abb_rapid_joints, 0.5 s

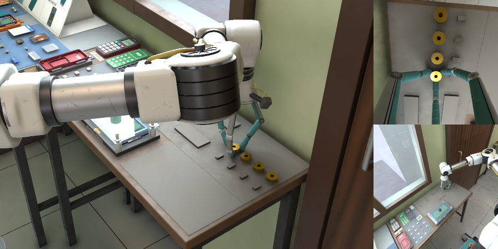R joints 108 36 -112 99 97 -74 -100, 638 -163 13, 0 0 -100, -94 34 0, 24, tips 0 -17 200, 16 10 200, -16 9 200. Torso joints 265. Base. Camera 42 -926 782, 42 69 -59, 86 -51 1
MoveAbsJ [108.0,36.2,-112.4,98.8,97.0,-73.6,-100.2], vmax, fine, tool0;
g_MoveTo 23.8;
Set_thumb [0.0,-17.5,199.6];
Set_index [16.1,9.7,199.5];
Set_middle [-16.1,9.4,199.7];
Set_torso [264.9];
Set_base [0.0,0.0,0.0];

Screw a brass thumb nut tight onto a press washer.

MoveAbsJ [108.1,36.3,-112.4,98.8,97.0,-73.6,-100.2], vmax, fine, tool0;
g_MoveTo 7.0;
Set_thumb [0.0,-4.9,195.6];
Set_index [3.5,1.7,194.5];
Set_middle [-2.6,1.9,194.7];
Set_base [0.0,0.1,0.0];
